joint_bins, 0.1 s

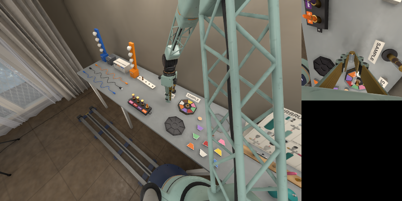R joints -33 46 108 -6 40 133, 594 345 59, -17 -19 -97, 98 -10 -15, 23. Torso joints 146. Base. Camera 45 243 767, 53 27 -81, 45 -89 0

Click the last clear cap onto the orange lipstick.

131 129 125 145 137 100 0 128 128 128 128
